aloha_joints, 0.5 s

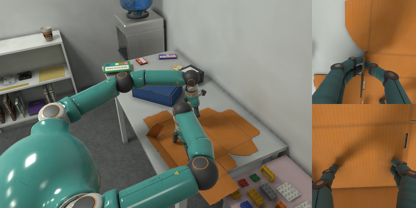R joints 126 43 -82 88 -85 85 -18, 550 -18 17, 6 -1 -100, 0 -100 1, 126, tips 0 -73 146, 12 71 146, -12 71 147. L joints 125 41 -80 49 -86 88 -54, 698 126 42, 9 0 -100, 0 -100 0, 0, tips 0 8 145, 12 -7 146, -12 -7 146. Torso joints 303. Base. Camera 119 -612 855, 36 70 -62, 87 -49 -4
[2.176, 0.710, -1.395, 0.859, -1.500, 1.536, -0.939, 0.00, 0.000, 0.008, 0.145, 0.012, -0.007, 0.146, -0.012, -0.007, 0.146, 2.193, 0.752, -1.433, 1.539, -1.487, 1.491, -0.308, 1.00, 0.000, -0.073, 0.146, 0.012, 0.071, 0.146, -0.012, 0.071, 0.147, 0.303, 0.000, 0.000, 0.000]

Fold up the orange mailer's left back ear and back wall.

[2.188, 0.805, -1.393, 1.068, -1.523, 1.517, -0.820, 0.00, 0.000, -0.005, 0.139, 0.012, 0.003, 0.142, -0.012, 0.003, 0.141, 2.181, 0.736, -1.453, 1.533, -1.502, 1.488, -0.303, 0.89, 0.000, -0.064, 0.149, 0.012, 0.072, 0.146, -0.012, 0.056, 0.150, 0.302, 0.000, 0.000, 0.000]
